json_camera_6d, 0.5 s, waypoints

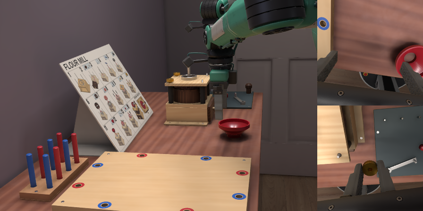R 211 -158 1567, 6 96 26, 15 -27 95, 25. L 180 11 1169, 6 96 26, 25 -27 93, 110. Base. Camera 1253, -6 -96 -26
{"right": {"position": [0.211, -0.158, 1.567], "rotation": [-0.987, 0.020, 0.158, 0.147, -0.270, 0.952], "gripper": 0.025}, "left": {"position": [0.180, 0.011, 1.169], "rotation": [-0.967, -0.009, 0.256, 0.249, -0.267, 0.931], "gripper": 0.110}, "base": [0.000, 0.000, 0.000]}

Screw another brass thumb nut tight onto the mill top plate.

{"right": {"position": [0.170, -0.144, 1.460], "rotation": [-0.866, 0.182, -0.466, -0.497, -0.201, 0.844], "gripper": 0.000}, "left": {"position": [0.180, 0.012, 1.168], "rotation": [-0.967, -0.009, 0.256, 0.249, -0.268, 0.931], "gripper": 0.110}, "base": [0.000, 0.000, 0.000]}
